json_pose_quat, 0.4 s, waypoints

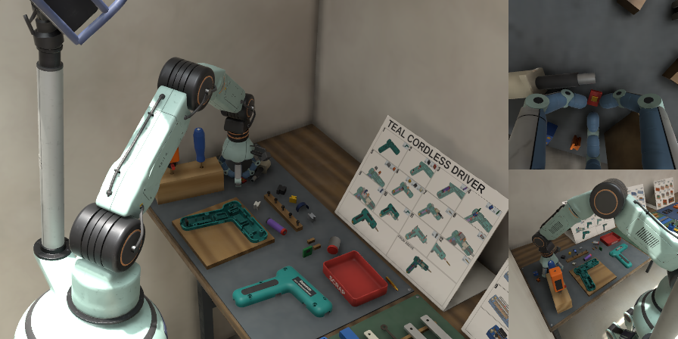R 463 327 0, 0 1 -100, -100 2 0, 22, tips 0 -19 133, 16 9 132, -16 9 132. Base. Camera -339 -1124 1263, 41 69 -59, 86 -51 0
{"arm": {"position": [0.463, 0.327, 0.000], "rotation": [0.003, -0.701, 0.713, 0.001], "gripper": 0.022, "thumb": [0.000, -0.019, 0.133], "index": [0.016, 0.009, 0.132], "middle": [-0.016, 0.009, 0.132]}, "base": [0.000, 0.000, 0.000]}

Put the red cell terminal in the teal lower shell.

{"arm": {"position": [0.463, 0.328, -0.001], "rotation": [0.003, -0.704, 0.710, 0.002], "gripper": 0.012, "thumb": [0.000, -0.014, 0.133], "index": [0.012, 0.007, 0.132], "middle": [-0.012, 0.007, 0.132]}}
